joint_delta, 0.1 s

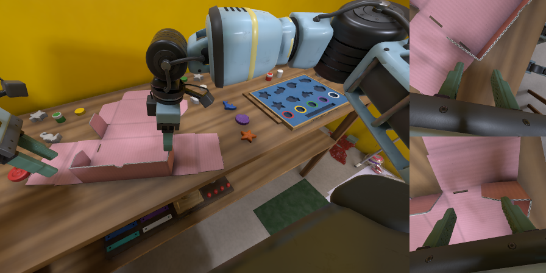R joints 136 26 -100 97 -78 75 -6, 532 -64 76, 5 16 -99, -97 26 0, 71. L joints 128 47 -86 98 107 -85 -28, 532 192 104, -4 -30 -95, -98 -17 9, 44. Torso joints 306. Base. Head -24 48. Camera 216 -32 405, 61 -27 -74, -41 -91 0

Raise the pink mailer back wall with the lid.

R494501497504493492501501 L470449523497533514329500 B500500500
